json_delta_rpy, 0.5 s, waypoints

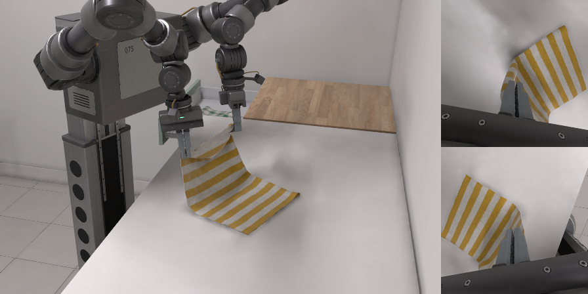R 393 -125 1008, 14 0 -99, -70 -70 -11, 3. L 394 116 1008, 14 0 -99, 70 -71 10, 2. Base. Camera 1222 -1091 1596, -54 73 -41, 80 60 1

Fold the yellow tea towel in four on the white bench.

{"right": {"position": {"x": 2.1, "y": 1.2, "z": -13.6}, "rotation": {"roll": -0.2, "pitch": 2.4, "yaw": 0.0}, "grip": 0.04}, "left": {"position": {"x": 2.0, "y": 2.4, "z": -13.4}, "rotation": {"roll": 0.0, "pitch": 2.4, "yaw": 0.0}, "grip": 0.00}, "base": {"forward": -0.1, "left": 0.0, "turn_left": 0.0}}
